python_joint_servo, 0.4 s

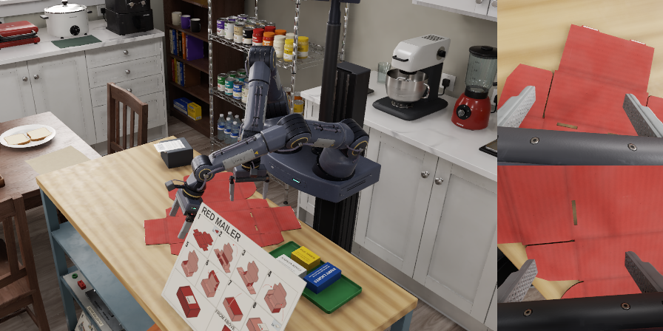R joints -47 53 -15 96 -9 43 -19, 421 53 46, 4 -1 -100, 88 -48 4, 110. L joints -5 69 15 48 -32 48 5, 721 42 51, 34 -21 -92, -34 -94 8, 110. Torso joints 560. Base. Camera 1497 1282 1075, -58 -66 -48, -76 65 2
right.servo_j([-0.821, 0.918, -0.268, 1.674, -0.152, 0.759, -0.324])
right.gripper.move(0.110)
left.servo_j([-0.095, 1.204, 0.258, 0.845, -0.566, 0.835, 0.081])
left.gripper.move(0.110)
torso.move(0.560)
base.move(0.000, 0.000, 0.000)

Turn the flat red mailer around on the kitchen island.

right.servo_j([-0.874, 0.997, -0.268, 1.722, -0.149, 0.653, -0.243])
left.servo_j([-0.096, 1.392, 0.324, 0.601, -0.570, 0.857, -0.168])
